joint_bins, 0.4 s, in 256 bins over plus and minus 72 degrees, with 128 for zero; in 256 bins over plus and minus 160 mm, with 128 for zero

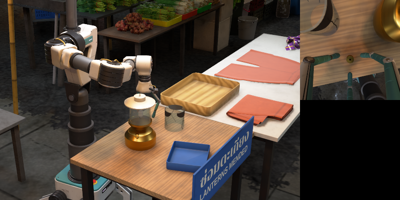R joints 93 24 -105 132 80 -79 -108, 381 28 41, 0 0 -100, -79 -61 0, 73, tips 0 -43 199, 37 22 199, -37 22 199. Torso joints 327. Base. Camera 1296 -1847 1092, -39 82 -42, 90 43 0

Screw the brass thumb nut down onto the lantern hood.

125 128 125 127 123 129 128 107 128 128 128 128 128 128 128 128 128 128 128 128 128
